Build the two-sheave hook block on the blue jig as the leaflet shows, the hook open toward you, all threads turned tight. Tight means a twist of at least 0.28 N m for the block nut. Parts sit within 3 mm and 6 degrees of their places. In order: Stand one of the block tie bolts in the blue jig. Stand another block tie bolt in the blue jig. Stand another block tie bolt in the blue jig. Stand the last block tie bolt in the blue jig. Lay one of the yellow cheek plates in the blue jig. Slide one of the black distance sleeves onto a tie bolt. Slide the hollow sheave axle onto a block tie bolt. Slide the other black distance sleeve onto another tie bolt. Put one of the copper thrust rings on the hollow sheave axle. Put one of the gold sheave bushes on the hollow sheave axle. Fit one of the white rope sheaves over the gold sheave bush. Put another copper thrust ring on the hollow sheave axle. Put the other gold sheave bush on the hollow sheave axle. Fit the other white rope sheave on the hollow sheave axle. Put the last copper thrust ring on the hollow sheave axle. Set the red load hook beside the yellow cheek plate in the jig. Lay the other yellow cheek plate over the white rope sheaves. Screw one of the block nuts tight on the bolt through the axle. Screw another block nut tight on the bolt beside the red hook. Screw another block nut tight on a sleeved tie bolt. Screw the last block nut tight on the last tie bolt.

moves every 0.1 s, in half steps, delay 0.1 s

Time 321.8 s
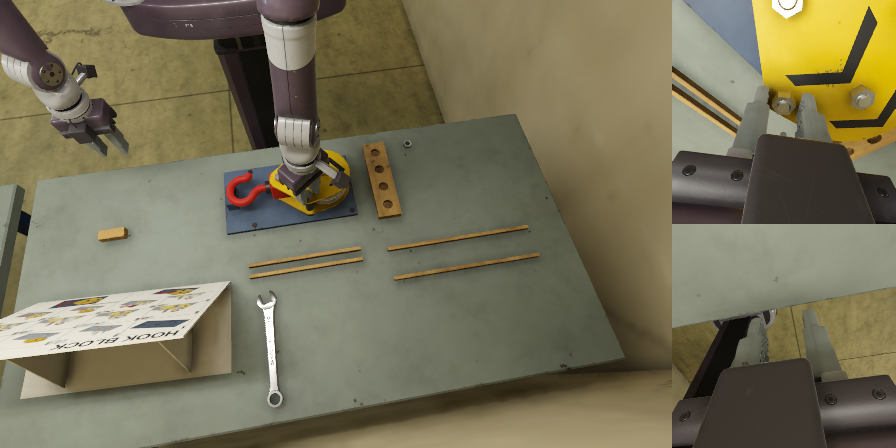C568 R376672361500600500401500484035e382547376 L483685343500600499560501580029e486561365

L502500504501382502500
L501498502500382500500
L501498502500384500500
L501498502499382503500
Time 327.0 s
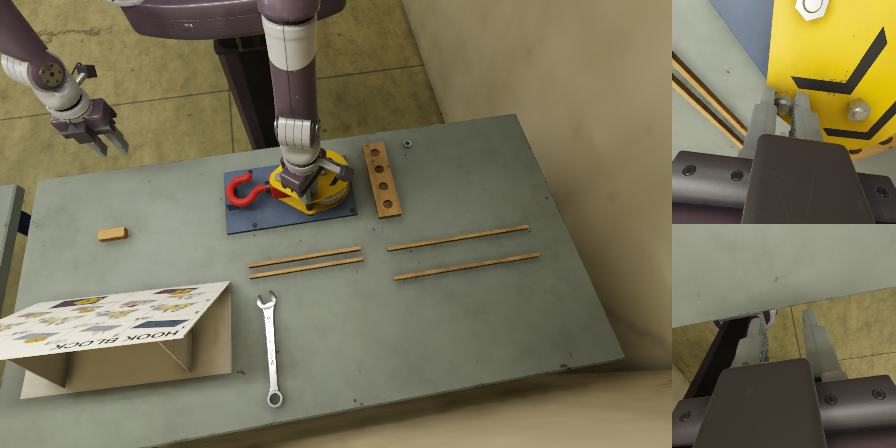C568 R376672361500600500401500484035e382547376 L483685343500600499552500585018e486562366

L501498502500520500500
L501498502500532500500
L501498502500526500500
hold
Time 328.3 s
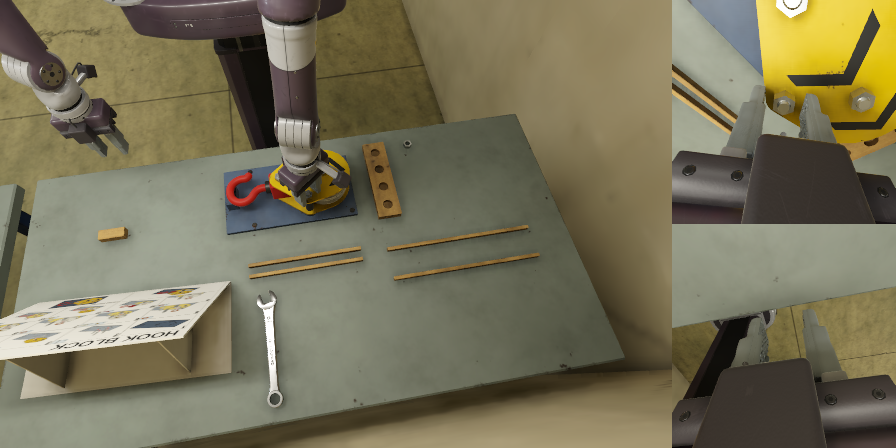C568 R376672361500600500401500484035e382547376 L483685343500600500565500576035e486560366

L518454518500472500500
L531460527500448500500
L541478533501430502500
L548498536501422502500
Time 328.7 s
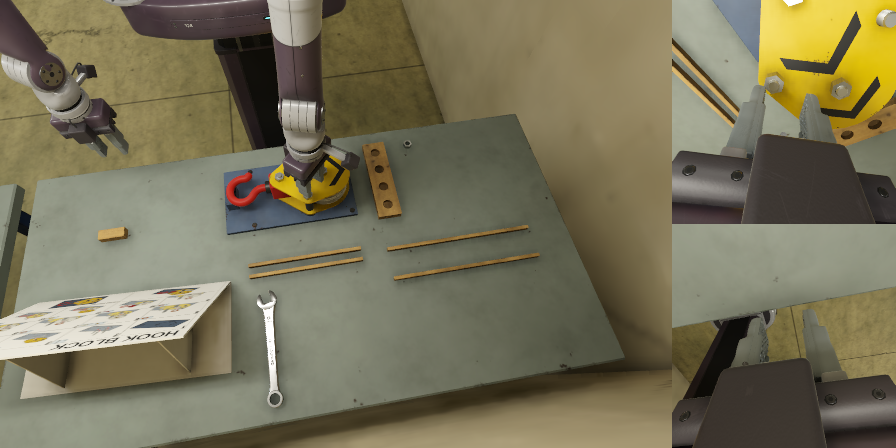C568 R376672361500600500401500484035e382547376 L487676346500600498543501590035e490552370

L551510539503418501500
L551512539500416500500
L549510540500416500500
L549510540501416502500
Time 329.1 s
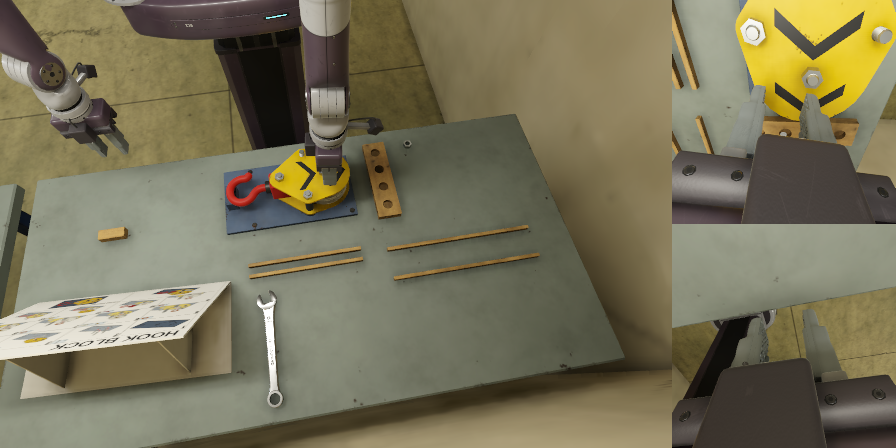C568 R376672361500600500401500484035e382547376 L496678353500600499491501600035e496553371

L552510541501416502500
L551510539500416500500
L550510542500416500500
L550512542501416502500
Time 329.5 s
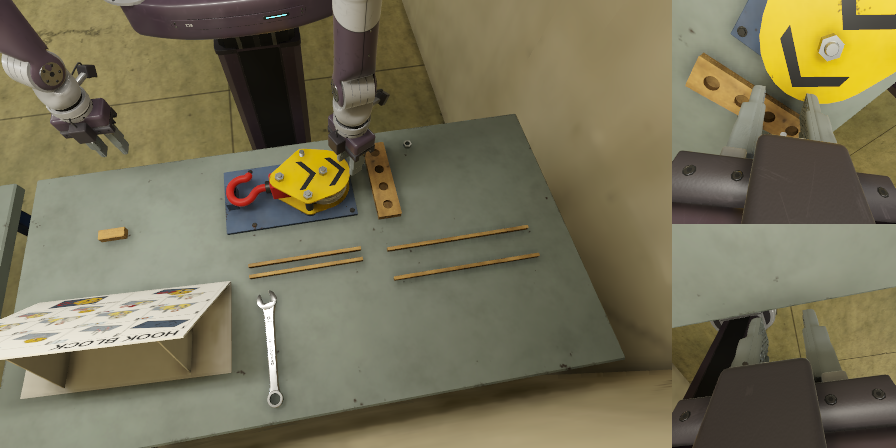C568 R376672361500600500401500484035e382547376 L508680362500600499428500570035e507554374

L551512544501416502500
L549510543500416500500
L549510543500416500500
L549512540500416500500
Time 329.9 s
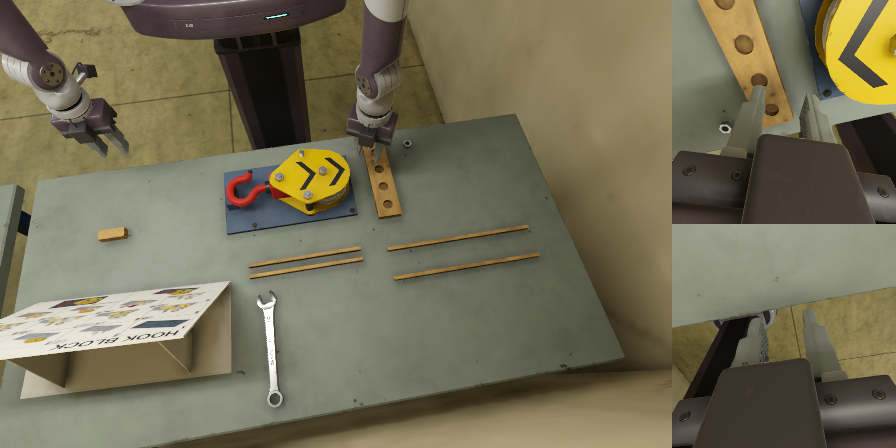C568 R376672362500600500401500484035e382547376 L519683370499600499401500514035e516557382

L550512542500416500500
L549510540502418499500
L549510540502416499500
L549510540500416500500
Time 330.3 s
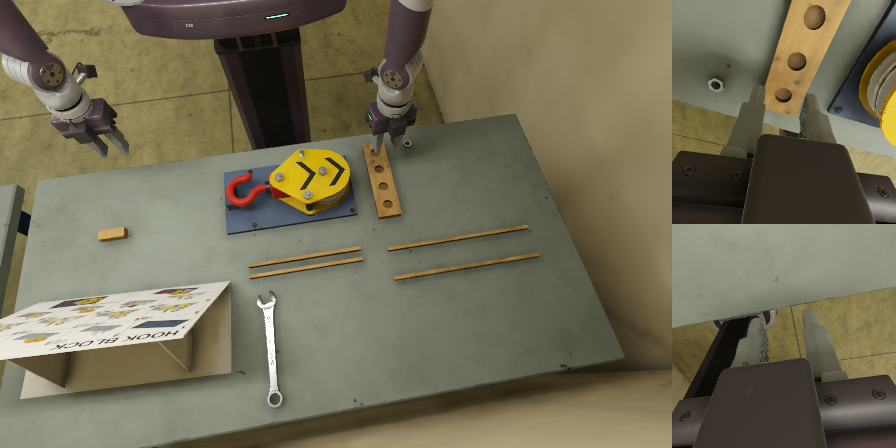C568 R376672361500600500401500484035e382547376 L528685377500600499408499460035e523558386

L549510540500416500500
L549510540500418500500
L547512539500422500500
L542516535500430500500
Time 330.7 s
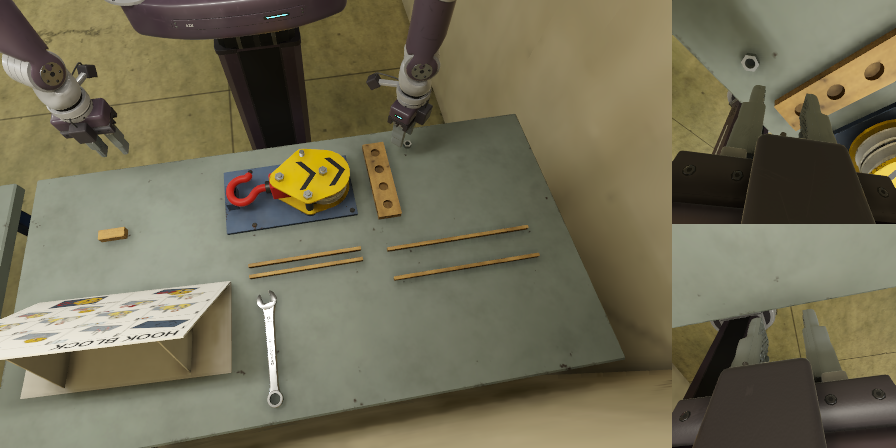C568 R376672361500600500401500484035e382547376 L538687385500600499449499414035e532561393

L534528528500442500500
L523538520500458500500
L513536512502478499500
L504526504
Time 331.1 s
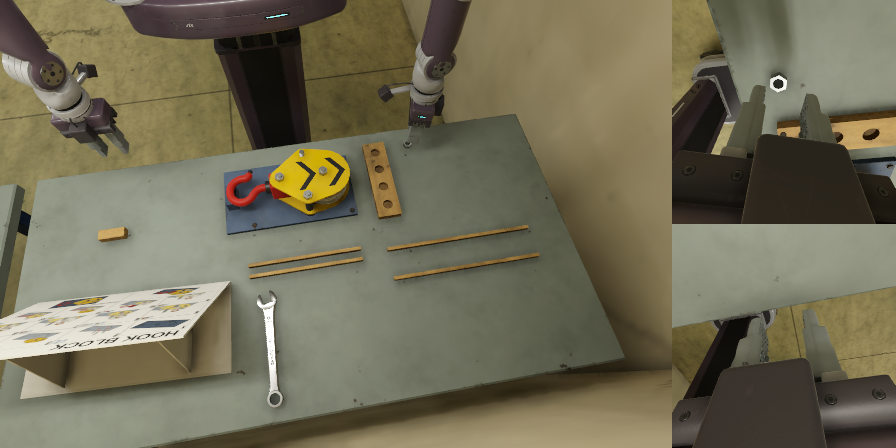C568 R376672362500600500401500484035e382547376 L545693391499600499490499400035e539567398

L498512501499500498500
L498502501
hold
L501498502500500500500
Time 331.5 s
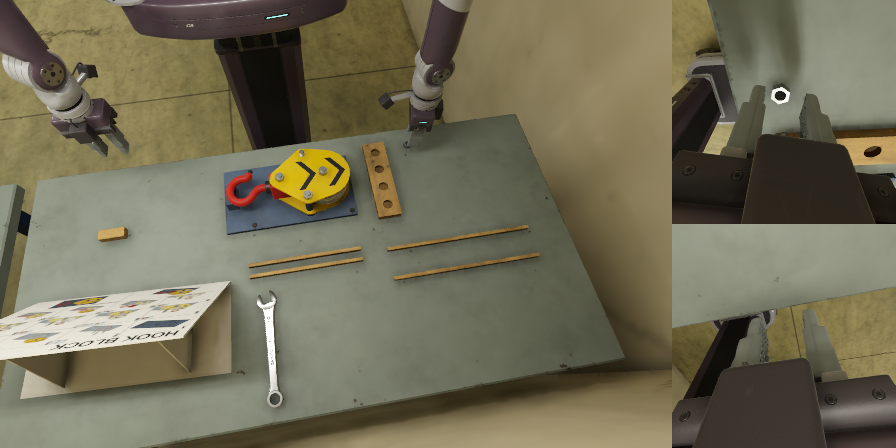C568 R376672361500600500401500484035e382547376 L546697391500600499494499400035e539571398

hold
hold
L495506503
L490514503
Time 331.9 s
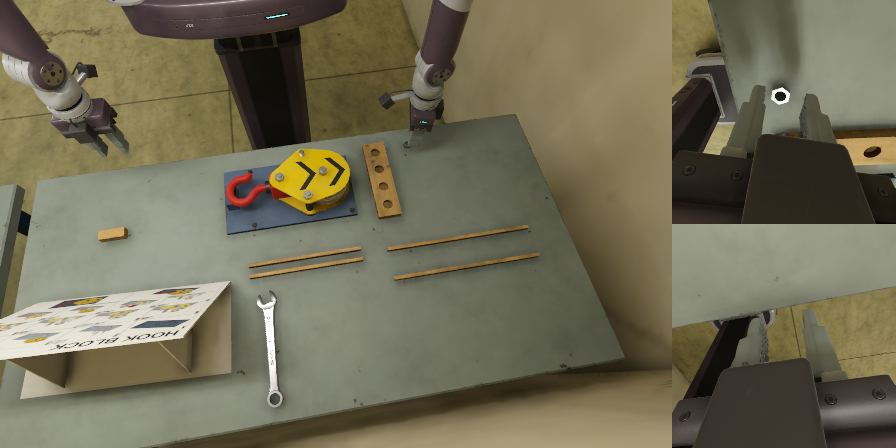C568 R376672361500600500401500484035e382547376 L546697391500600499494499400035e539571398

L488522504500502500500
L488526504
L490524503
L496520502
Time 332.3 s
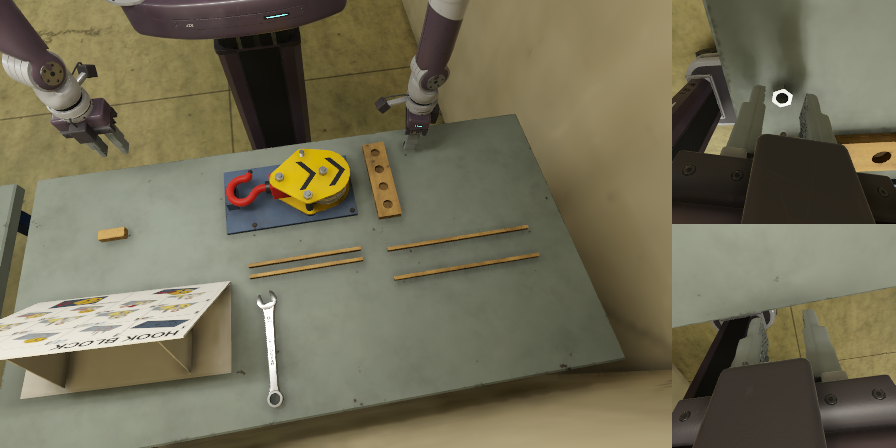C568 R376672361500600500401500484035e382547376 L544702392500600500493500400035e537576398

L501514502
L499510503
hold
L500500500
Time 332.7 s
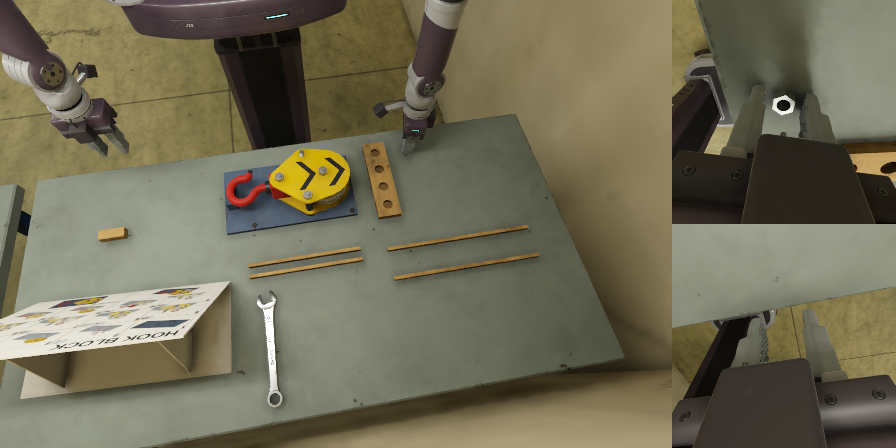C568 R376672361500600500401500484035e382547376 L543706392500600500493500400035e537579398

hold
hold
L499498503500500500465
hold
hold
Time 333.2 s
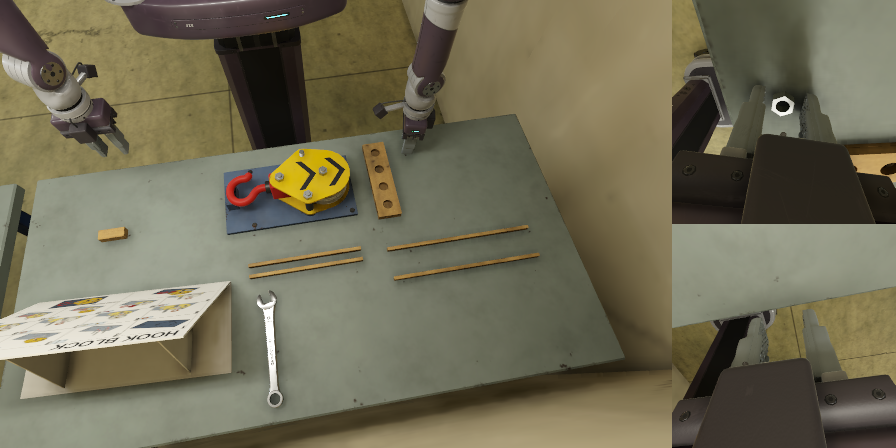C568 R376672361500600500401500484035e382547376 L543706392500600500493500400018e537579398

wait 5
L498498501
hold
hold
hold
L498480501
L491460500500498500500
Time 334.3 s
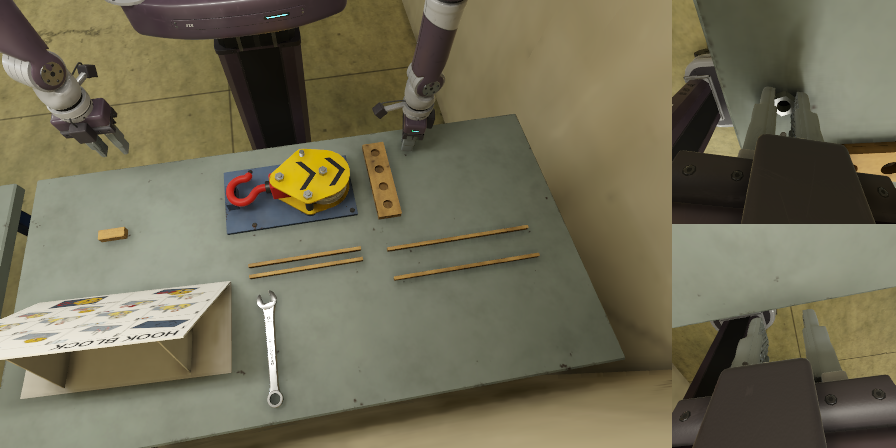C568 R376672361500600500401500484035e382547376 L543705392500600500493500400018e537579398

L470444493500490500500
L445436485500480500500
L418442476499470503500
L400458470499464503500
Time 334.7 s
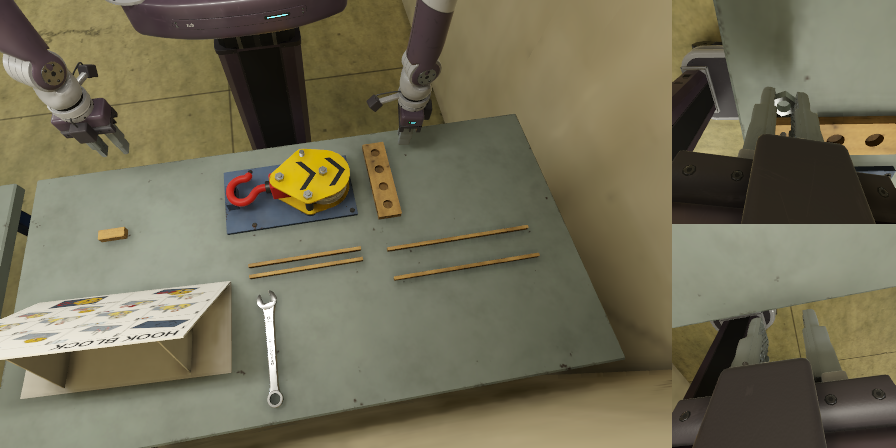C568 R376672362500600500401500484035e382547376 L538695390501600499500499400018e531568397

L394468468499462503500
L394470468499462503500
L392470467500462504500
L394472468498462505500
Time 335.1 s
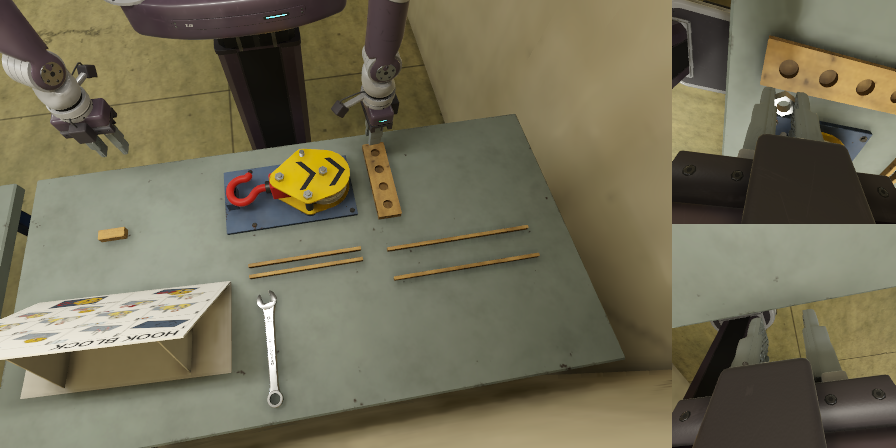C568 R376672361500600500401500484035e382547376 L514686382502600500530499405018e508559390

L397472469498462505500
L402472471500464504500
L417476477500470504500
L435482482499476503500
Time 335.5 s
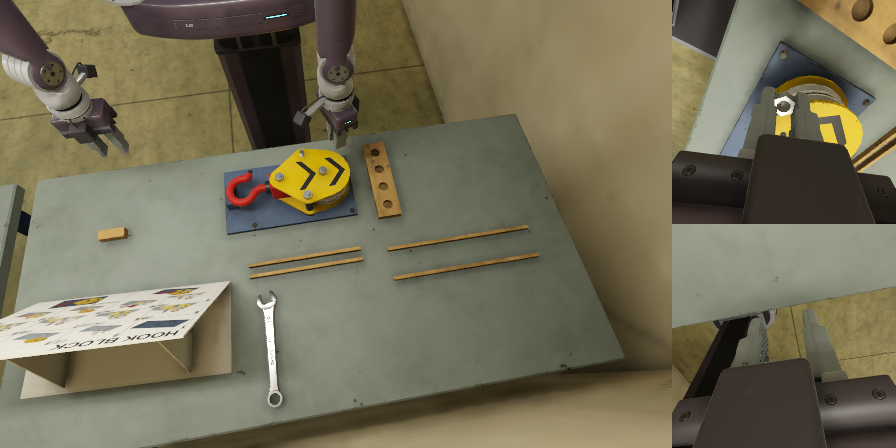C568 R376672361500600500401500484035e383547376 L494680376501600500554499416018e492553385

L453488488499482503500
L465490493501486502500
L475492495501490502500
L478494496501492502500
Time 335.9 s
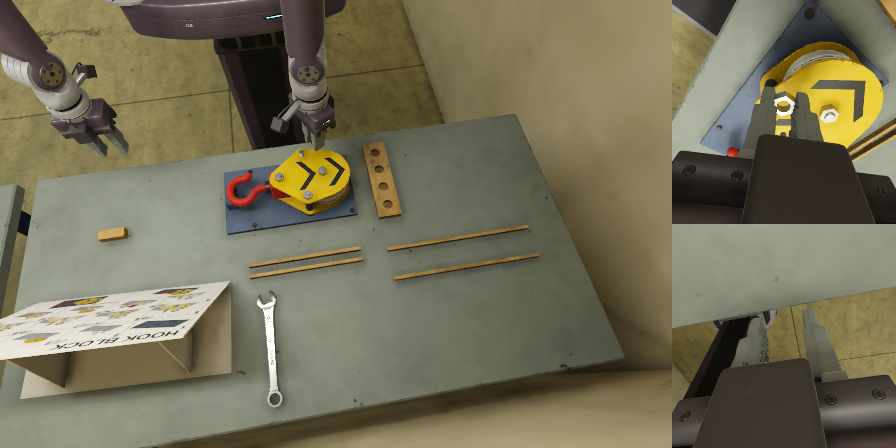C568 R376672361500600500401500484035e382547376 L486678373500600499564499423018e487551383

L479494495499492503500
L479492495498492501500
L479494495500492500500
L480494497500492500500
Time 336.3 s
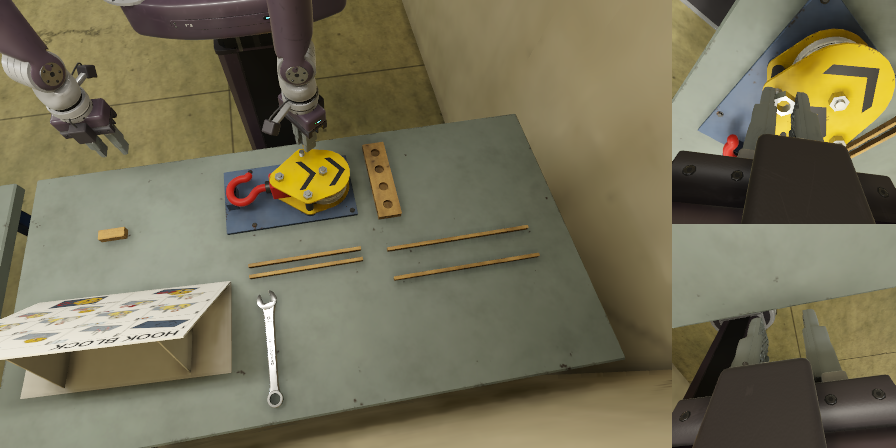C568 R376672361500600500401500484035e382547376 L481677371500600499568499427018e483550381

L482496496500492500500
L485496496500494500500
L490498498
hold
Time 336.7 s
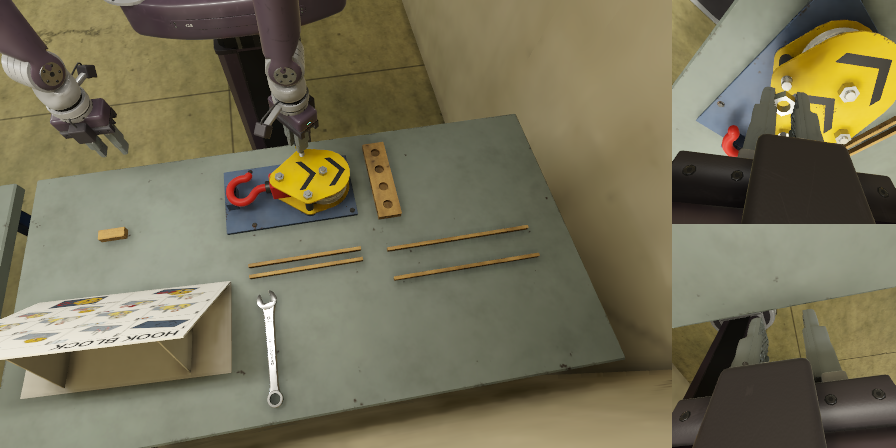C568 R376672361500600500401500484035e382547376 L477676370501600500572499431018e479550380

L501498502499500503500
hold
hold
hold
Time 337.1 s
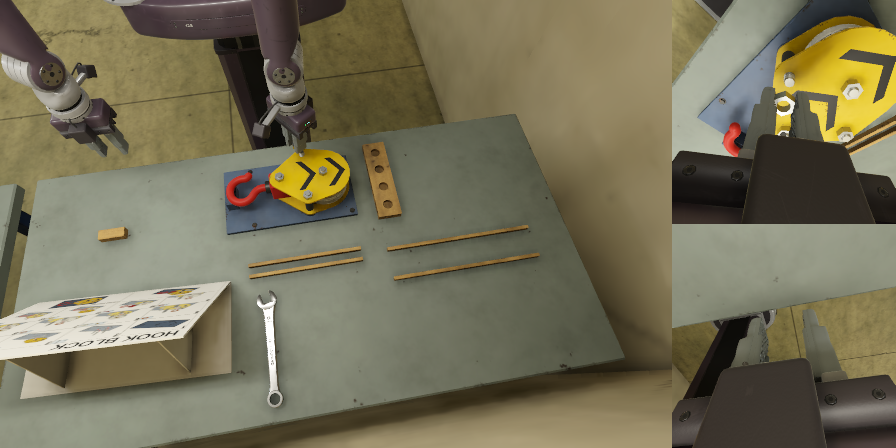C568 R376672361500600500401500484035e382547376 L476676370499600499572500431018e479549379

hold
L504500503
hold
hold
hold
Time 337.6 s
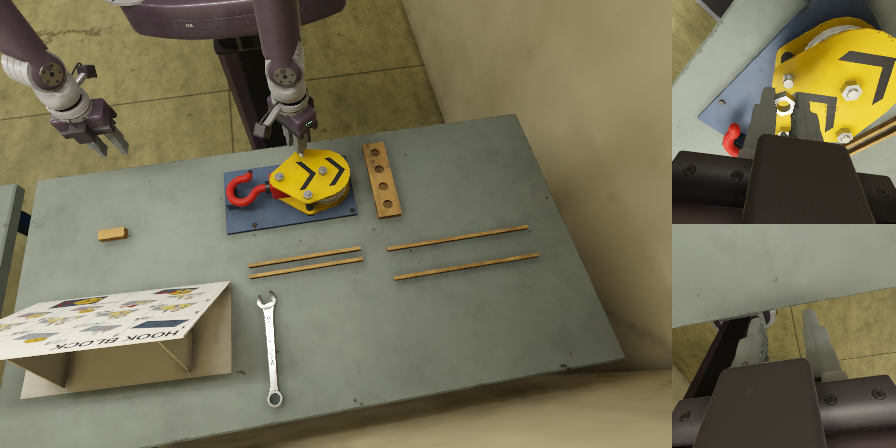C568 R376672361500600500401500484035e382547376 L477676370499600499572500431018e479550380

L504506503
L508516503
L509520504
L508518503
L505514502
